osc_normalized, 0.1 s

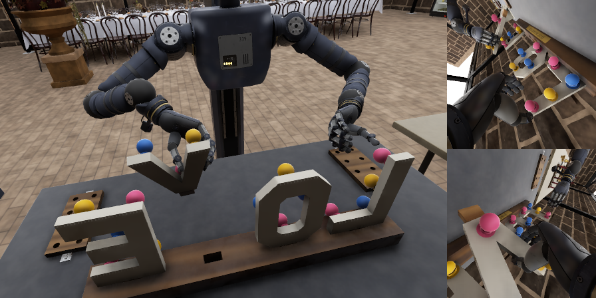R 572 -221 210, 90 0 -44, -13 96 -26, 37, tips 17 22 124, 19 74 125, 4 74 125, -12 72 121, -27 69 109. L 590 196 199, 100 0 -1, 0 100 2, 58, tips 15 -10 124, 21 -83 126, 4 -83 125, -13 -83 122, -27 -86 109. Base. Camera 1018 -218 553, -81 13 -57, 20 98 -6

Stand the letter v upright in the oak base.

[0.055, 0.059, 0.036, 0.001, -0.111, -0.005, 0.53, 0.000, 0.000, 0.000, 0.000, 0.000, 0.000, 0.000, 0.000, 0.000, 0.000, 0.000, 0.000, 0.000, 0.000, 0.000, 0.000, 0.000, 0.000, 0.000, 0.000, 0.000, -0.21, 0.000, 0.000, 0.000, 0.000, 0.000, 0.000, 0.000, 0.000, 0.000, 0.000, 0.000, 0.000, 0.000, 0.000, 0.000, 0.000, 0.000, 0.000]
